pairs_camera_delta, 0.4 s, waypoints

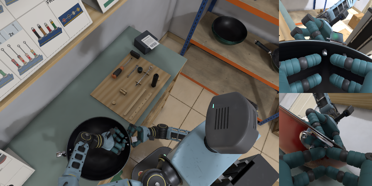R -72 224 1037, -90 4 -43, 2 -99 -13, 0, tips 19 -7 109, 19 8 109, -19 6 110, -19 -6 112. L -78 242 1026, 77 13 62, 36 72 -59, 12, tips 19 14 109, 19 -14 109, -19 -14 109, -19 14 109. Base. Camera 1090, 9 -46 -88

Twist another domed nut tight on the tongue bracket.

R: position x=+0 y=+0 z=+0 thumb thumb_x=+0 thumb_y=+4 thumb_z=-3 index index_x=+0 index_y=-5 index_z=-4 middle middle_x=+0 middle_y=-2 middle_z=-2 ring ring_x=+0 ring_y=+2 ring_z=-1 | L: position x=+5 y=+0 z=+3 rotation rx=-1.1 ry=+0.6 rz=+0.2 thumb thumb_x=+0 thumb_y=+0 thumb_z=+0 index index_x=+0 index_y=-1 index_z=+0 middle middle_x=+0 middle_y=+0 middle_z=+0 ring ring_x=+0 ring_y=+0 ring_z=+0 | base forward=+0 left=+0 turn_left=+0.0
